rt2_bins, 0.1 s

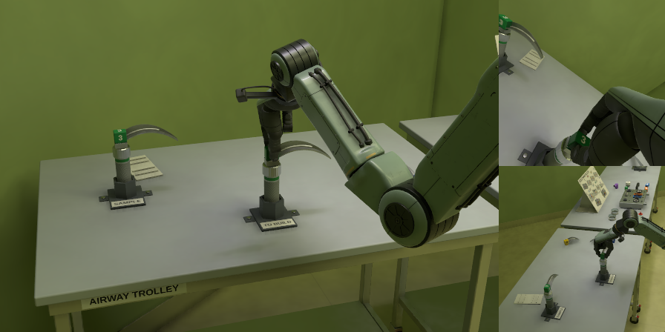R 675 133 160, 4 -4 -100, 97 -22 5, 4, tips 19 41 147, 21 73 150, 8 54 76, -13 52 67. Base. Camera -489 646 697, 85 -34 -41, -37 -93 -1

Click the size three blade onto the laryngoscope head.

0 128 129 132 128 128 128 255 128 128 128 128 128 128 128 128 128 128 128 128 128 128 128
